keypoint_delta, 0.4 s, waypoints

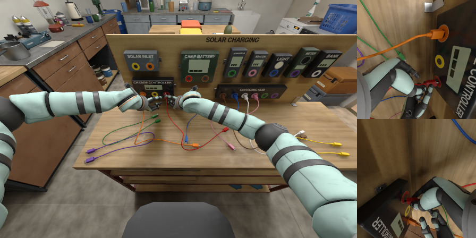R -59 408 496, -70 -5 71, 0 100 7, 0, tips 8 32 104, 13 50 106, 5 38 52. L -93 405 464, 70 13 70, 18 -98 1, 13, tips 13 -21 104, 13 -57 105, 5 -36 62. Base. Head 0 42. Camera 504, 0 76 65, 100 0 0

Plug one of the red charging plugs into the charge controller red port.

R499501487502497502502507502t510526487i506474487 L501499500500496500498505500t500500500i500501500m500500500 B500501500
